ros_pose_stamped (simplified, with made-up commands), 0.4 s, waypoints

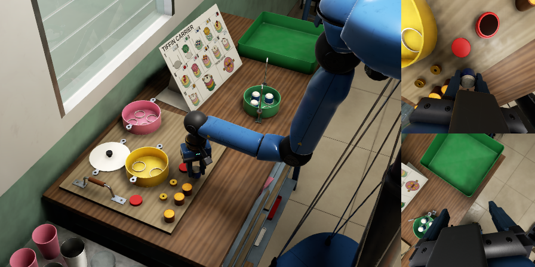R 548 -386 1149, 40 -15 -91, -34 -94 0, 94. L 411 392 906, 0 0 -100, -41 -91 0, 35. Base. Camera -475 1077 2122, 57 -46 -68, -62 -78 0
right_pose: {position: {x: 0.5476, y: -0.3858, z: 1.1494}, orientation: {x: 0.961, y: -0.170, z: 0.213, w: 0.038}}
right_gripper: {position: 0.0940}
left_pose: {position: {x: 0.4108, y: 0.3918, z: 0.9058}, orientation: {x: -0.978, y: 0.208, z: 0.001, w: 0.000}}
left_gripper: {position: 0.0349}
base: {forward: 0.0000, left: 0.0000, turn_left: 0.000}

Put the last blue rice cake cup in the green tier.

right_pose: {position: {x: 0.5475, y: -0.3862, z: 1.1492}, orientation: {x: 0.961, y: -0.170, z: 0.213, w: 0.038}}
left_pose: {position: {x: 0.4874, y: 0.2587, z: 0.9579}, orientation: {x: -0.987, y: 0.160, z: 0.000, w: -0.001}}
left_gripper: {position: 0.0310}
base: {forward: 0.0000, left: -0.0001, turn_left: 0.000}
